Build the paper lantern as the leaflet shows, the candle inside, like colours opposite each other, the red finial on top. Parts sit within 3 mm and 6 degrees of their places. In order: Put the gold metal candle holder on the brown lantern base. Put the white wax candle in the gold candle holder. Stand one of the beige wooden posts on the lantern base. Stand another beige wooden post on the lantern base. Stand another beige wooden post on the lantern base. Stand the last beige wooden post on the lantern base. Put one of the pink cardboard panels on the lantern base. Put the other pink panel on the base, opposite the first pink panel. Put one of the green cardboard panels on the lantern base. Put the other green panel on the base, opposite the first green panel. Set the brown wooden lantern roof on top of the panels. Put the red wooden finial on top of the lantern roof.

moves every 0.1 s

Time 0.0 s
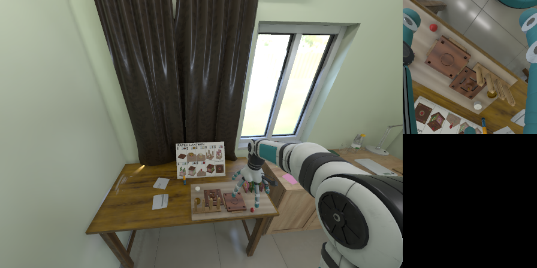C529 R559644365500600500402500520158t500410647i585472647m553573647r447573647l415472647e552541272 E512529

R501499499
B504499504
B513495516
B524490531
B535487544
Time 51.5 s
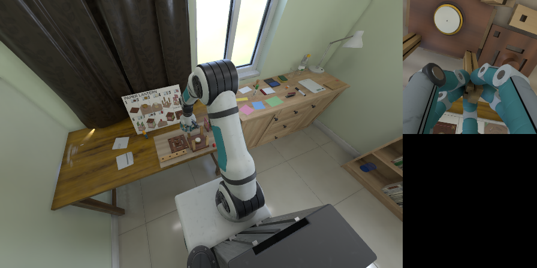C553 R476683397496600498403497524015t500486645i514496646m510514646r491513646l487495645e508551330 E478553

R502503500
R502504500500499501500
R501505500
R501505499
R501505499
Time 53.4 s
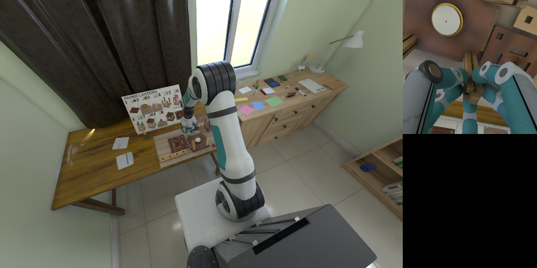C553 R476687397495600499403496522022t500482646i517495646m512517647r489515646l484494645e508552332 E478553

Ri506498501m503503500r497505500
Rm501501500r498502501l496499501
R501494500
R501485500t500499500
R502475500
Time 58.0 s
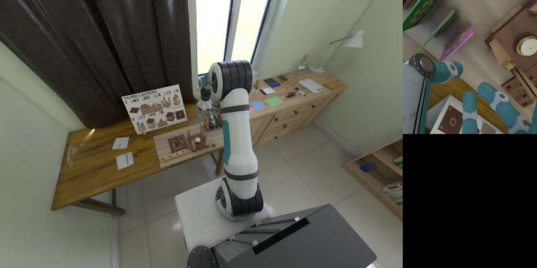C553 R504672421497600499404496472024t500475646i613463629m510514647r490514647l389464631e521554337 E478553

R511502508500494500500t500511500m498498500
R510504507500495500500t500501499i500500501m498497499r502498499
R509507506501496500500t500504497i498501502m496494497r504495497l501500500
R507510505501496500500t500502500i500500501m500499500r500500501l498500498
R506512504500497500500t500502501r499501501
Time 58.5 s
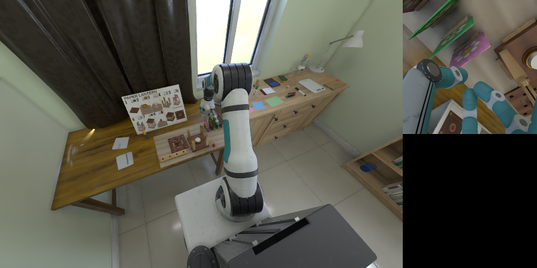C553 R508677425497600499407497464013t500483645i612464630m508510646r492511646l391465633e522557341 E478553

R504513502500498500500t500501502m501502501
R503512501t500501499m499500499r501499499l497499497
R502512500500499500500t500506497i496501503m496496497r504495497l499499499
R501509500t500502500i500500499m500501500r500501500l497499497
R500504499t500502499i499500500m499498499r501498499l498499498
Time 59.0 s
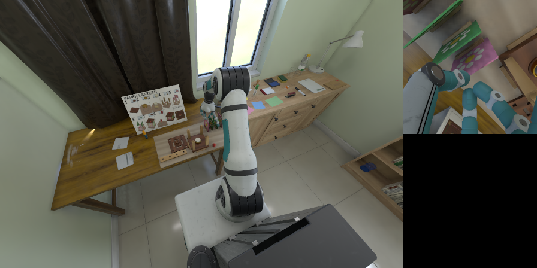C553 R509683426497600498408496462010t500486645i610464631m507510645r493510645l390464632e522561344 E478553

R500501499t500505498i497501503m497496498r503496498l501500500
Rt500499501i501500500m501502501r499502501l497499497
hold
R500504499i503499497l496499496
R500513498l496499496
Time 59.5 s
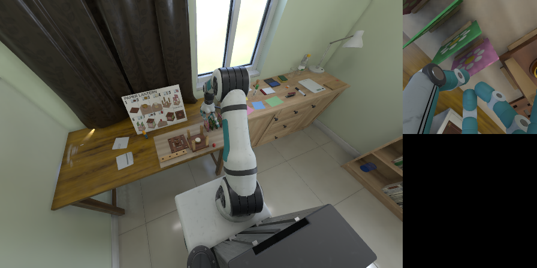C553 R509685426497600498408497462013t500485646i612464630m508512646r492512646l390464632e522562345 E478553

R500519498
R500519499l498499498
R500514499
Rl498499498
Rl496499496
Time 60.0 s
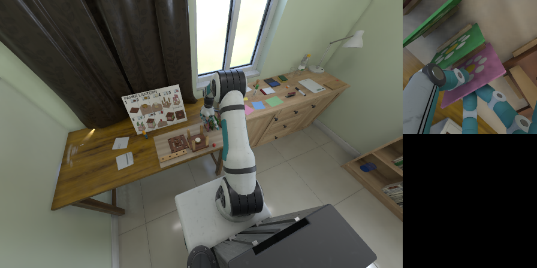C553 R509692425497600498408497462014t500485646i613463629m508512646r491512646l391464633e522566347 E478553

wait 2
Rt500503500m499498500r502498500l497499497
Rt500504500m498497500r503496500
Rt500505500
Rt500505500m497496500r503496500
Rt500505500m497496500r503495500
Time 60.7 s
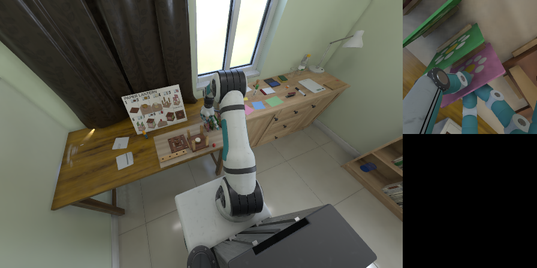C553 R509692425497600498408497462006t500490646i613463629m507509647r493509647l390464632e522565347 E478553

Rt500505500m496496500r504495501
Rt500502500m495495502r505494501
Rt500502498i500500501m496497499r503497497
Rt500505496i497501503m495496495r505494494l498499499
Rt500509494i495502505m494494491r507493491l502501502
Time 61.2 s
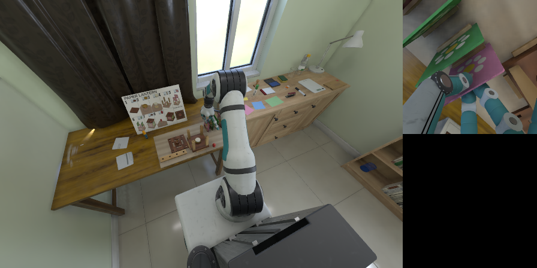C553 R509692425497600498408497462002t500492647i613464629m506506649r494506649l390464632e522565348 E478553

R501496500i494502505m494494493r507493493l505502504
R501488499t500509496i494502505r507492494l506502505
R500477499500504500500t500508496i494502505m493493495r507491494l506502505
R500465499499510500500i494502505l506502505
R499455498498517500500t500507496i494502504m493492494l506502504
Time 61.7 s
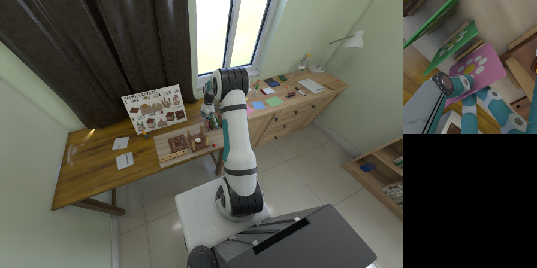C553 R509683425497600498405496469001t500494646i604466637m506508647r494507648l397467637e522561344 E478553

R498448496497523500500i494502504l504501502
R495447492496528501500i493502504l502500501
R492450489495533501500i493502504l504501502
R488457484494537502500i493502504l506502503
R483468478495540503500i494502503l505502503
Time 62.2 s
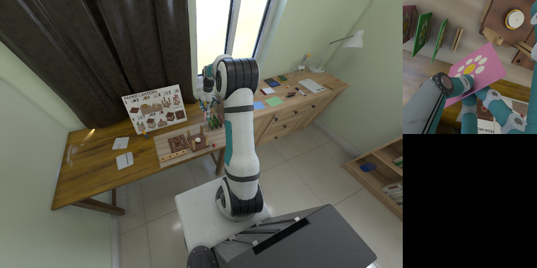C553 R505657421493600494403494524001t500494646i594469643m506508647r494507648l404469642e523550333 E478553

R480480472495543504500i495501502l505502503
R477492468495544505500i496501502l505502502
R477500469496542506500
R480505472498538505500
R486508480499529504500
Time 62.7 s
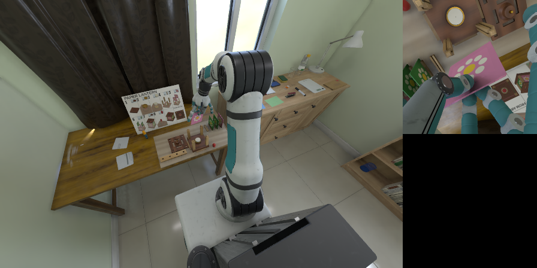C553 R493653405480598498449491586001t500494646i589471645m506508647r494507648l411471645e523541320 E478553

R493512489499516503500t500506496m492491493
R499512496499507501500
R501507499
R501501499500500501500
hold
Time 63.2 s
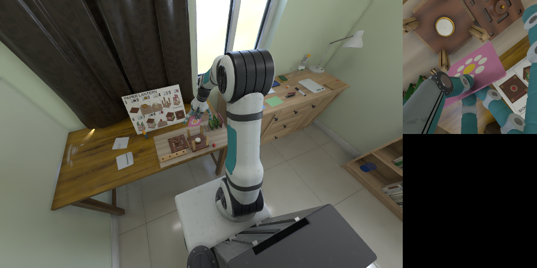C553 R491657403477597500464491593001t500494646i589471645m506507647r494507648l411471645e522540319 E478553

hold
R500502502499498498500
R499505504498497497500
R499507502
R500507500
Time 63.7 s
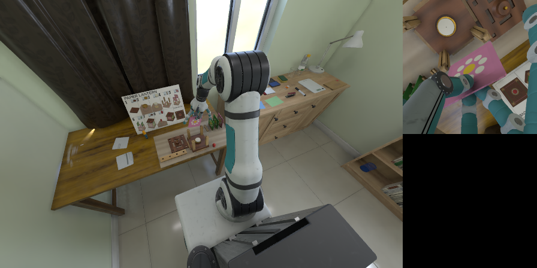C553 R490660404480598498461494592001t500494646i589471645m506507647r494507648l411471645e521542322 E478553

R501505499
R501505499
R502504500
R503502500500500499500
R503500499501500498500
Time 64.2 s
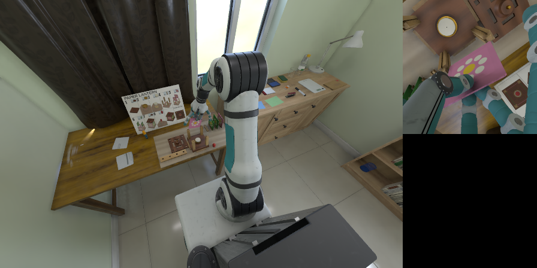C553 R491662404480598498461494592001t500494646i589471645m506507647r494507648l411471645e521543323 E478553

R502500498502500496500
R500501497502500494500
R498502495503500492500
R496502495504500491500
R493502496505500490500
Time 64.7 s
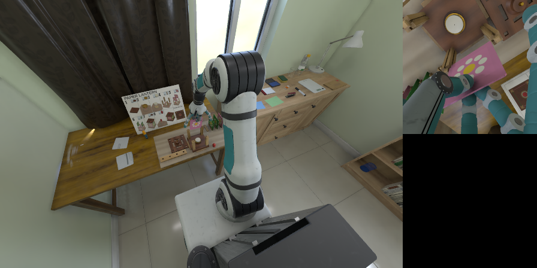C553 R490664403492600503460494592001t500494646i589471645m506507647r494507648l411471645e518542321 E478553

R493501497503500493500t500506497m491491493r506491494
R495501497501500496500
R498500498
R498500498
R499500500
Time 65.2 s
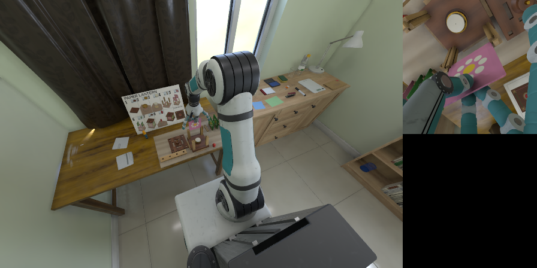C553 R488664402500600505460495592001t500493646i589471645m506507647r493506648l411471645e516542320 E478553

R500500501
R500500501
R500500501
hold
hold
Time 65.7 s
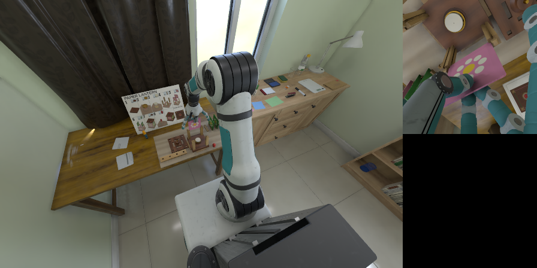C553 R487665402500600505460495592001t500493646i589471645m506507647r493506648l411471645e515543321 E478553

hold
R501507499
R502516498500499501500
R502522498
R501523499
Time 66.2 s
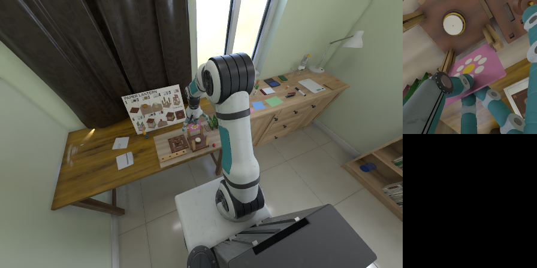C553 R487671402499600505459495591001t500493646i589471645m506507647r493506648l411471645e515544324 E478553

R501525499
R501526499
R501524499
R501521499
R501516499
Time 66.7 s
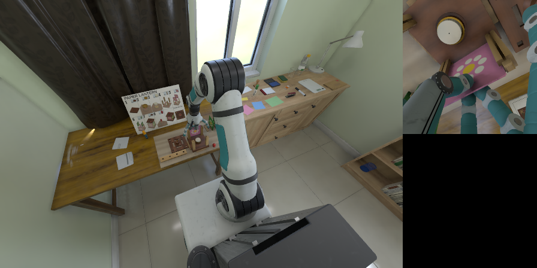C553 R487684402499600505459495591001t500493646i589471645m506507647r493506648l411471645e512550331 E478553

R501511499
hold
R501501499
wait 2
Rt499505498m493493495r505494496
Rt500502499m498498498r502498498
Rt500499500m500501500r500501500
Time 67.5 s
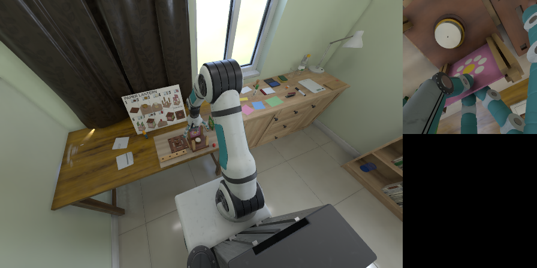C553 R487687402499600505459495591002t500493646i589471645m506508647r493507648l411471645e512551332 E478553

hold
Rt500499500m500500499r499500500
R501499500t500499500m501500500r499500500
Rt500497500i502500499m502502500r498502500l498499499
Rt500493500i509497495m503504500r497505499l491497496
Ri513496492r499504499l487496493
Rt500496500i516495490m501502499l487496492
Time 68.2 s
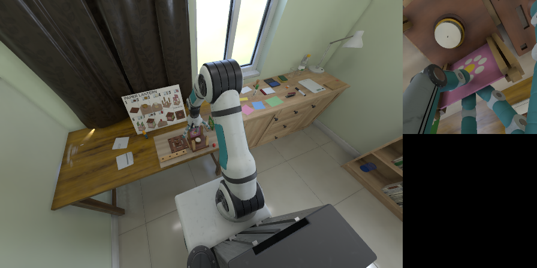C553 R487688402499600505459495591014t500485646i598468640m509512647r490511647l402468640e512551332 E478553

Ri513496491l488496491
Ri510497492r500500499l489496491
R501497499i508498494
R502488499500498500500i505498495l495498496
R504476501500494500500l497499497
